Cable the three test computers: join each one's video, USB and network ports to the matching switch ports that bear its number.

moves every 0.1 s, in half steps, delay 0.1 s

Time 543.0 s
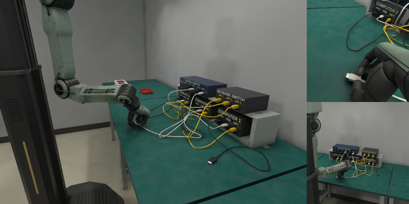C517 R478599470473594522570504571003t522540628i524570631m508554575r487551567e395545463

R556488563500528500500t501505498i501494497
R557494566500530500500t501506497i501493496
R554500569501532498500t501507497
R549502571501532498500t501508496i502492495m500500501
R536504564501528498500t501509496i502491495r500500501
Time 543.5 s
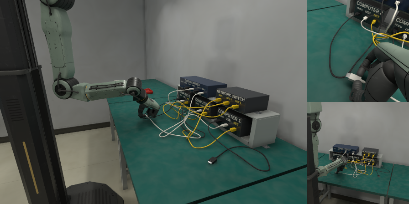C517 R493597488479594527587505549003t522540628i524570631m508554575r487552566e395545461

R527504555501522496500t501510496
R516504542501516496500
R511504529501512498500
R505502515t501507497i501492495
Rt501504498i500495497
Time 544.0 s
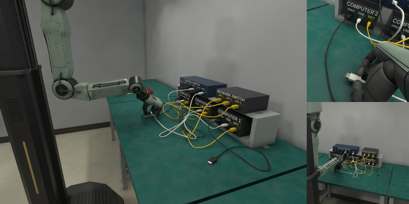C517 R498598500485594531594504534003t522540628i525570631m508554575r487552567e395545460

Rt501503499i501496498
hold
hold
R500512500
R499522502
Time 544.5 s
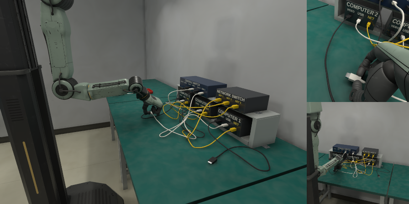C517 R499598500485594531594504534004t523540628i525570631m508554575r487552567e395545460

R499520502
R500514500
R500510500
R500506500
hold
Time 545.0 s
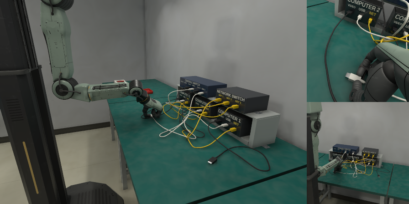C517 R498602500485594531594504534004t523540628i525570631m508554575r487552567e395545460

hold
Rt500505498i500495498
hold
hold
Rt500503499i500498499m500499503r500498503
Rt500499500i500503499m500499507r500498506
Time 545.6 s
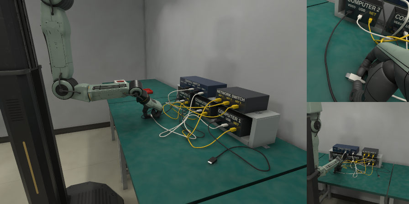C517 R498602500485594531594504534003t522540628i524570631m508554575r487552567e395545460

Rt500497501i499506500m500498510r500497510
Rt500496500m500500507r500499507
Ri499504500m499500507r500499506
Rt500499500i500502500
hold
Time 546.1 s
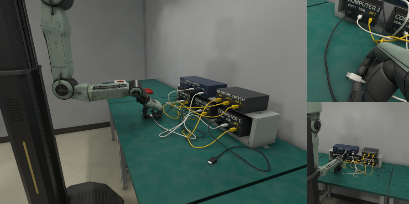C517 R498602500485594531594504534009t522536628i523576631m508553587r487549578e395545460

Ri500499500m500500501
hold
hold
R500502500
R500504500
R500504500
R500506500
hold
R498508499
Ri500501501
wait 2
Rt500503500i500498501
R497506501t500504500i500496501
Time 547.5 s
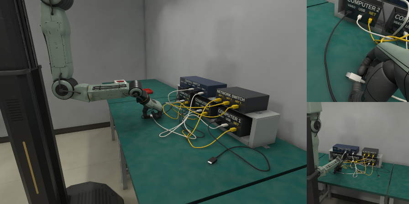C517 R499603500486594531594503534009t523536628i524576630m508552590r487549580e395545460

hold
Ri500495500
R496508501i500495500
Rt500503498i501495498m500500499r500500499
Rt502514493i503486493m500500497r500500497
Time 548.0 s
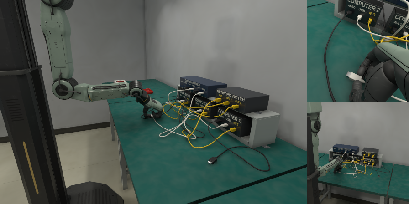C517 R499603500486594531594503534003t522540629i524572630m508552590r487549580e395545460

Rt503523487i505478486m500500496r500500496
Rt503525486i505476485m500500496r500500496
Rm500500496r500500497
Rm500500496r500500497
Rt504526485i506475484m500500496r500500497
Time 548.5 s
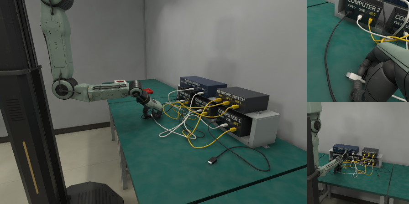C517 R499603501486594531594503534002t522541628i524571630m508553584r487549575e395545460

Rm500500496r500501497
Rm500500496r500501497
hold
Rm500501497r500501497
hold
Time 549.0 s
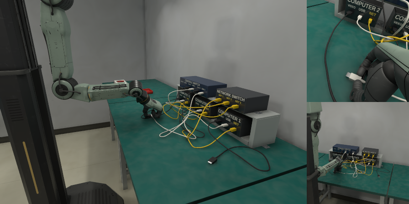C517 R499603500486594531594503534002t522541628i524571630m508553578r487550570e395545460

R496504501t503523487i505478486r500501498
R496496501t502520490i504480489r500501499
R498486499t502517491i503482490
R500476500t502515492i503484491
R500476500t502511495i500488493m500501498r500501499
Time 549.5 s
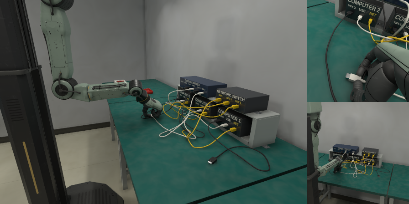C517 R498601500485594531594504534001t522541628i527570631m508554576r487551567e394545460

R500480500t501506497i498493496
R500486500m500500499
Rm500500501
hold
Rt502506498r500500501
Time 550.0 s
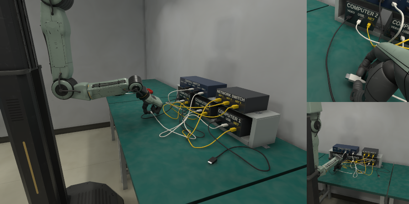C517 R498597500485594531594504534003t521540628i525570631m508554574r487552566e394545460

Ri501494497
R496500499500496500500
R489500494501492498500
R480500491501486496500
R469500486499478496500
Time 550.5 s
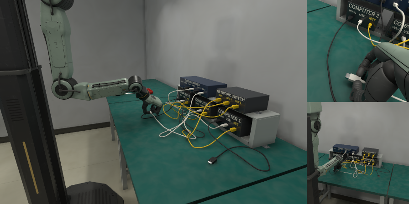C517 R497597500485594530593503537003t522540629i525570631m508555575r487552567e394545460

R466500483499476497500
R466504483501478498500
R469510486500482500500t500506498
R476514489500488500500
R486516493500492500500
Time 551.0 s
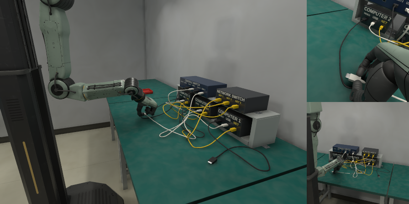C517 R488598496482595527584500555003t522540629i525570631m508555575r487552567e390545461

R492516497
R498510499
R500504500
hold
hold
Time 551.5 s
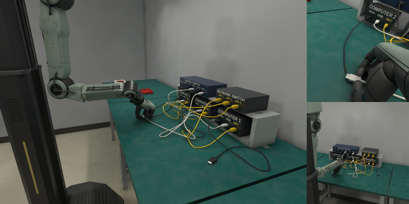C517 R486601495481595526582500558003t521540629i525570631m508555575r487552567e389544461

R500502500
R500504500
hold
hold
Rt501505498i500495498
Rt500502499i500498499
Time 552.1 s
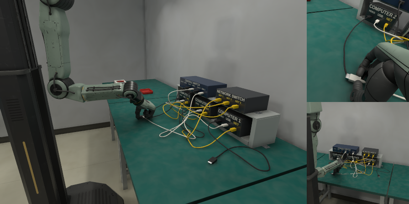C517 R486601495481595526582500558003t521540629i525570631m508555575r487552567e389544461

Rt500499500i500501500
hold
Rt500499500i500501500
Rt500499500i500501500
Rt500497500i500503500
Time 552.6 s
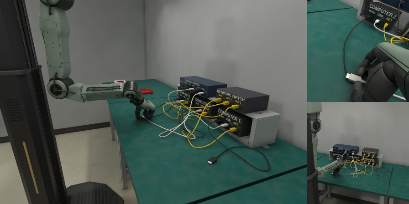C517 R486601495481595526582500558005t521539629i525572632m508555575r487552567e389544461

Rt500496500i500503500
Rt501498500i500503500m500499502r500499502
Rt501501500m500498508r500498506
Ri499500499m500498509r500499506
Rm500499509r500499507
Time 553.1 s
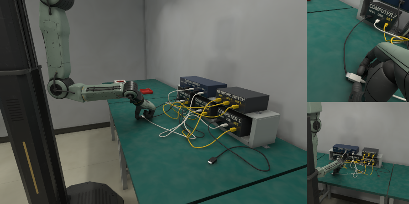C517 R486601495481595526582500558009t522536629i525575631m508553581r487551572e389544461

R502502501m500500506r500499506
R502504501499498502500m500500503r500498505
R500506500499496502500m500501502
R500506500
R500504500499498502500m500500502
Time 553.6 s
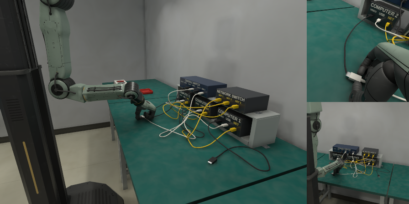C517 R486603495480594526581501559007t522537629i524575631m508552588r487548579e390545461

R500504500m500500501
hold
Rt500501500
hold
hold
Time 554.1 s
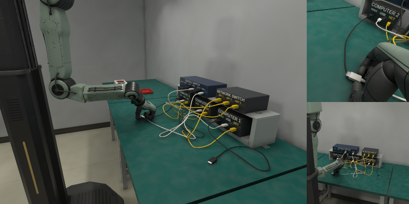C517 R486603495479594525580502560007t522538628i524575630m508552589r487548579e391545461

hold
R498502499i500498500
R497500501t500504500i501496500
Ri501495500
Ri500495500
R500500500t501507496i501492496m500500499r500500499
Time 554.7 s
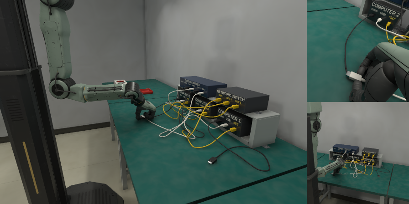C517 R486603495479594525580502560003t522540629i524572631m508552589r487548579e391545461

R500500500t502517491i503484490m500500496r500500496
Rt503525485i505477484
Rt503522488i504479487m500500496r500500496
Rt503519491i504482490m500500496r500500497
Rt503514494i502485493m500500496r500500497
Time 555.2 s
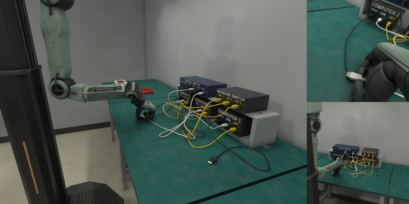C517 R486603495479594525580502560000t521542627i525570629m508553585r487548575e391545461

R500498500t503510496i502489495m500500496r500501497
R500492500t503507497i502492496m500500496r500501497
R500484500t502506497m500500496r500501497
R502476501t502506498i501493497m500500497r500501497
R504472501t501506498i500494497m500501497
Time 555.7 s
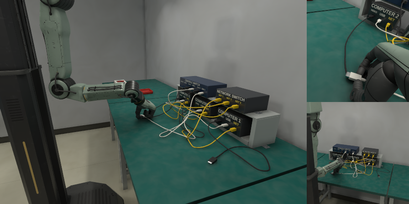C517 R486601495479594525580502559001t522541628i525570630m508553578r487550570e391545461

R508470503t501506498r500501498
R508474503t501505498i500495497m500501499r500502499
R504486501
R502496501
Ri501495498
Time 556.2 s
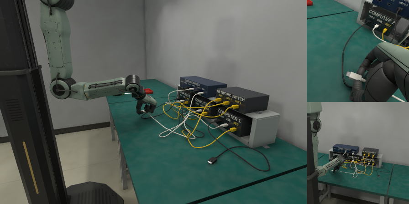C517 R487594495479594525580502559003t522541628i524571630m508554575r487552567e392545461

hold
R502498501
R509486512500508500500
R516472527498518499500
R522454544498528499500
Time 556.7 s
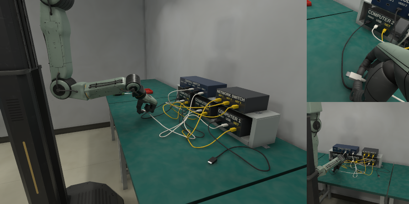C517 R488593496479594526582502557003t522541628i524571630m508554575r487552567e392545461

R527444555501538498500t501506498i501494497
R529448555501542498500t501507497i501493496
R526458550501544498500t502509497i502492496
R526464546501546498500t502510496i502491495
R525468541501546498500t502511496i502490495
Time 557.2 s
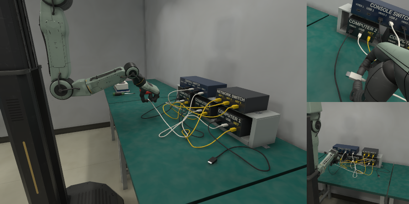C517 R496580510490595530597502526002t522541628i524571630m508554575r487552567e393545458

R523472541501546498500
R523474541501548498500
R523474541501550498500
R526474539501550498500
R531476537501550498500
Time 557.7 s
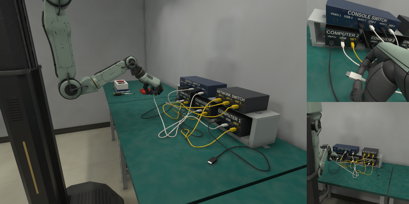C517 R503572522506595531598501480002t522542628i525571630m508554575r487552567e401545461

R536480535500552500500
R540484530500552500500
R546486525500550500500
R547486524500550500500
R549488522499552502500
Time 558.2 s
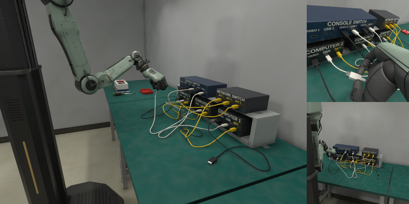C517 R514567530521594525577500436002t522542628i525571630m508554575r487552567e417543476

R552490521499550502500
R558492521498548499500
R561496518497544501500
R563500515499536502500
R556504510499526502500
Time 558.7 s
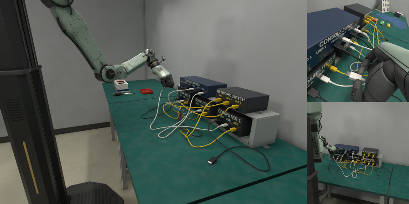C517 R530564536530595512539500408002t522542628i525571630m508554575r487552567e438531497

R542506507499516502500
R528502504499508502500
R513500500
Rt502507497i501492496
Rt501504499i500495498
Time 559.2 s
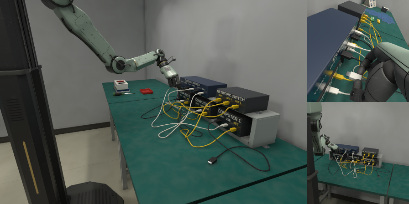C517 R541565537529595507525499403002t522542628i525571630m508554575r487552567e449522505

hold
hold
hold
R502500501
R509500503500502500500
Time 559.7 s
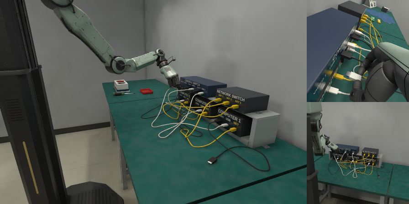C517 R540566537529595507525499403003t522541629i524571630m508554575r487552567e449522504

R516498508500504500500
R520498509500504500500
R522498510498504499500
R519500507498504499500
R515498506t502505497
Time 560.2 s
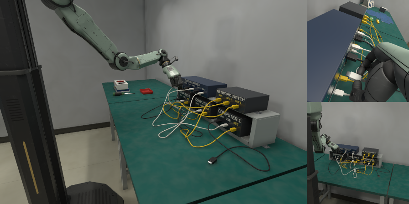C517 R545565539530595505522498402003t522541629i524571630m508554575r487552567e453517508

R508498503
Rt501505498
hold
hold
R504500499500498500500
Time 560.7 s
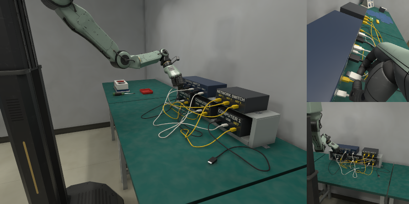C517 R547565540530595505521498402003t523540629i524571630m508554575r487552567e455515509

R506500500498496499500
R508500501
R509500503
R511498504
R509498503
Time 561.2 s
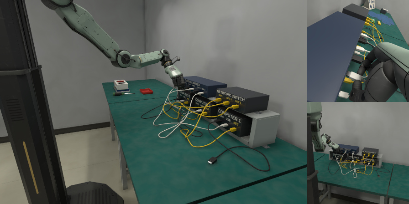C517 R549565540530595505523497403003t522540628i524571630m508554575r487552567e456514509

R508498503t502506497i501494497
Rt502507497i501493497
Rt502508497i501492496
Rt503509496i502491495
Rt503513494i503487493m500500501r500499501
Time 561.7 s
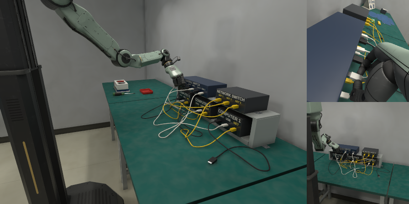C517 R549565540530595505523497403002t522541628i524571630m508554575r487552567e456513510

R508500503503502499500t504521489i504480488
R509498503503506499500t505524486i505477485
R509498503503508499500t505524487i504476485
R511498504503508499500r500500499
R513498505504506499500
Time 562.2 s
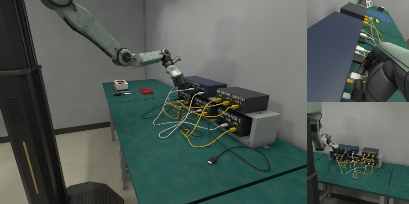C517 R550565540531595505518499402000t521543627i524570630m508554576r487551568e457512510

R515500506504506499500m500500499
R517500506504504499500
R516498508504504499500
Rt507523487
hold
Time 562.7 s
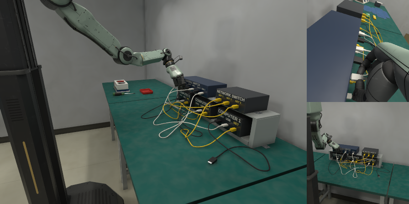C517 R551565540532594506513502401000t518544626i524571630m508554575r487551567e459510511

hold
R515500512502500501500
R518500515503502499500
R519500513503502499500
R517498513
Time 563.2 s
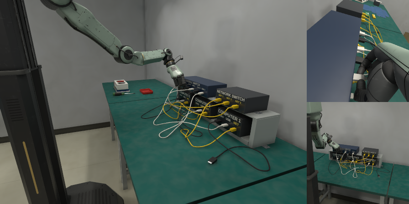C517 R552565541533594507511503401000t516545626i525571630m508554575r487551567e460509512

R513498511502500501500i505475484
R509498510503500499500
R509496510
R512496509
hold
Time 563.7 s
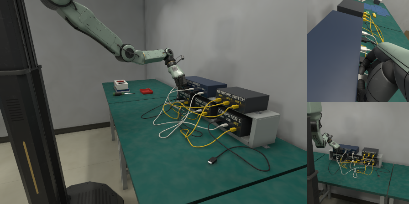C517 R554565542534594507511504401000t517545626i525571630m508554575r487551567e462506513

R509496510
hold
hold
hold
hold
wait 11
